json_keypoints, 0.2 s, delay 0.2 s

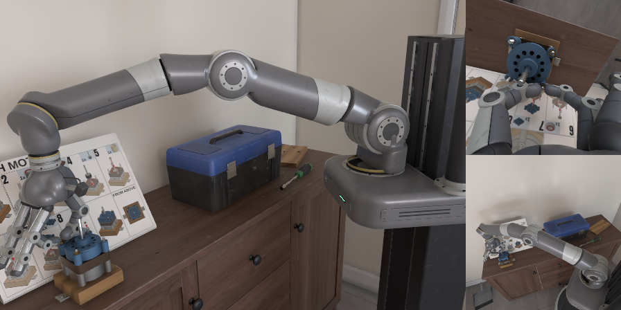R 803 112 114, 0 0 -100, 54 84 0, 4, tips 0 -16 158, 30 121 160, 0 12 160, -30 117 164. Base. Camera 473 915 555, -7 -95 -31, -100 8 -3
{"arm": {"points": [803.1, 111.1, 234.3, 796.1, 101.4, 114.3, 809.3, 121.9, 114.4], "thumb": [0.0, -15.6, 158.2], "index": [30.3, 121.3, 159.6], "middle": [0.0, 12.1, 160.2], "ring": [-30.3, 116.9, 163.8]}, "base": [0.0, 0.0, 0.000]}

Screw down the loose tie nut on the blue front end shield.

{"arm": {"points": [802.5, 110.0, 235.2, 804.0, 100.4, 115.2, 799.6, 119.9, 115.3], "thumb": [0.0, -10.2, 158.2], "index": [30.3, 124.6, 157.3], "middle": [0.0, 8.0, 160.2], "ring": [-30.3, 124.7, 156.9]}}
